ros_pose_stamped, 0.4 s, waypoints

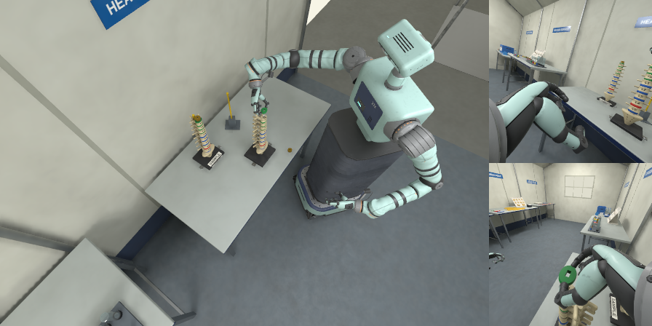R 526 -135 1114, -42 51 -75, 77 64 1, 20, tips 14 16 91, 14 61 91, 6 37 53. L 296 270 872, 37 -85 -39, -93 -31 -20, 34, tips 13 -7 93, 13 -72 93, 5 -37 62. Base. Camera 770 593 2056, -8 -46 -89, -97 24 -4
right_pose: {position: {x: 0.5265, y: -0.1347, z: 1.1140}, orientation: {x: -0.393, y: -0.849, z: -0.154, w: 0.317}}
right_gripper: {position: 0.0204}
right_thumb: {thumb_x: 0.0142, thumb_y: 0.0161, thumb_z: 0.0910}
right_index: {index_x: 0.0138, index_y: 0.0609, index_z: 0.0915}
right_middle: {middle_x: 0.0056, middle_y: 0.0375, middle_z: 0.0528}
left_pose: {position: {x: 0.2964, y: 0.2696, z: 0.8723}, orientation: {x: 0.642, y: -0.531, z: 0.493, w: 0.251}}
left_gripper: {position: 0.0344}
left_thumb: {thumb_x: 0.0128, thumb_y: -0.0071, thumb_z: 0.0932}
left_index: {index_x: 0.0131, index_y: -0.0715, index_z: 0.0934}
left_middle: {middle_x: 0.0051, middle_y: -0.0367, middle_z: 0.0623}
base: {forward: 0.0000, left: 0.0000, turn_left: 0.000}

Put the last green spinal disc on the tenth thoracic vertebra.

right_pose: {position: {x: 0.5250, y: -0.1323, z: 1.1060}, orientation: {x: -0.395, y: -0.848, z: -0.157, w: 0.317}}
right_gripper: {position: 0.0057}
right_thumb: {thumb_x: 0.0141, thumb_y: 0.0202, thumb_z: 0.0899}
right_index: {index_x: 0.0148, index_y: 0.0560, index_z: 0.0904}
right_middle: {middle_x: 0.0056, middle_y: 0.0365, middle_z: 0.0534}
left_pose: {position: {x: 0.2956, y: 0.2689, z: 0.8733}, orientation: {x: 0.641, y: -0.532, z: 0.493, w: 0.250}}
left_gripper: {position: 0.0345}
left_thumb: {thumb_x: 0.0136, thumb_y: -0.0071, thumb_z: 0.0928}
left_index: {index_x: 0.0131, index_y: -0.0717, index_z: 0.0934}
left_middle: {middle_x: 0.0051, middle_y: -0.0370, middle_z: 0.0614}
base: {forward: -0.0001, left: -0.0005, turn_left: 0.001}
